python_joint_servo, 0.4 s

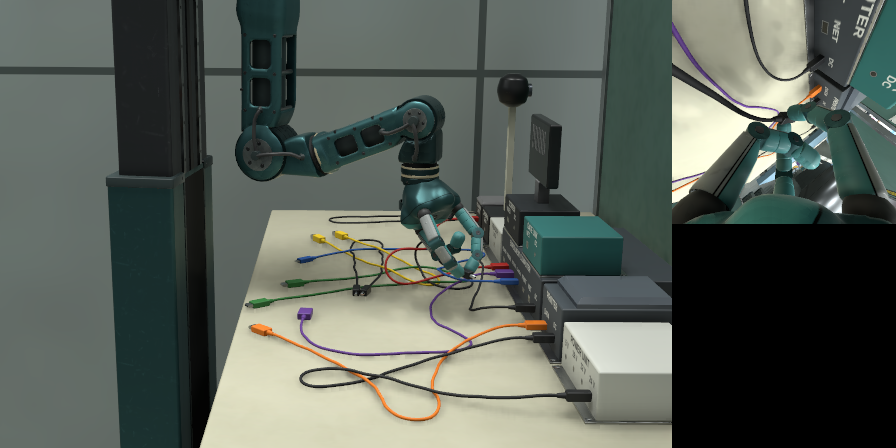R joints 12 -9 121 0 -111 34, 381 -114 78, 46 -45 -76, 53 -55 65, 20, tips 0 29 104, 12 7 149, -11 6 149. Torso joints 791. Base. Camera 393 -1528 480, -14 96 -23, 99 14 1
arm.servo_j([0.205, -0.160, 2.118, 0.007, -1.944, 0.586])
arm.gripper.move(0.020)
arm.move_thumb(0.000, 0.029, 0.104)
arm.move_index(0.012, 0.007, 0.149)
arm.move_middle(-0.011, 0.006, 0.149)
torso.move(0.791)
base.move(0.000, 0.000, 0.000)

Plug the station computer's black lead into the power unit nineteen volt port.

arm.servo_j([0.574, -0.052, 2.005, 0.011, -1.934, -0.049])
arm.gripper.move(0.005)
arm.move_thumb(0.000, 0.028, 0.104)
arm.move_index(-0.003, -0.001, 0.140)
arm.move_middle(0.003, -0.001, 0.140)
base.move(0.000, 0.000, -0.001)
